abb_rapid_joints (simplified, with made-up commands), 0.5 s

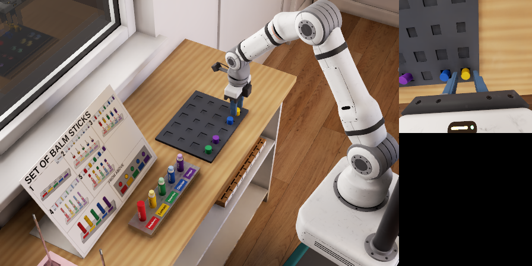R joints 7 33 107 -1 40 -16, 570 -65 835, -2 0 -100, 16 -99 0, 36. Torso joints 437. Camera -202 1101 2148, 44 -54 -72, -78 -63 0
MoveAbsJ [7.1,33.4,107.1,-0.5,40.3,-16.1], v10, fine, tool0;
g_MoveTo 36.1;
Set_torso [436.6];

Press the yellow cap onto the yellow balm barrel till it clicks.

MoveAbsJ [7.2,34.3,107.3,-0.5,39.3,-16.1], v20, fine, tool0;
g_MoveTo 0.1;
